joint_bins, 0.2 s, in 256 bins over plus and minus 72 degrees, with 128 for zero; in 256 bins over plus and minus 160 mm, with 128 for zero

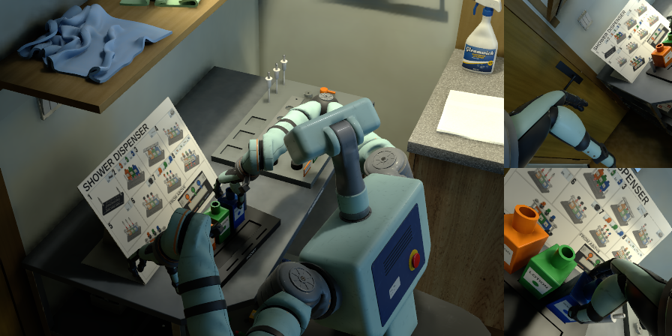R joints 91 55 -62 128 98 -119 130, 475 -88 90, -3 1 -100, 100 -2 -3, 46, tips 14 8 104, 18 67 105, 3 67 105. L joints 130 132 -62 128 156 -120 72, 301 384 315, 0 0 -100, -100 0 0, 81, tips 13 10 103, 18 -89 104, 3 -90 105. Torso joints 159. Base. Camera -395 1083 1329, 44 -65 -61, -84 -55 -2

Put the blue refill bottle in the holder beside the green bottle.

128 128 128 128 128 128 128 99 128 124 129 128 130 128 128 128 128 128 128 128 128 128 128 128 255 128 128 128 128 128 128 128 128 128 128 128 128 128
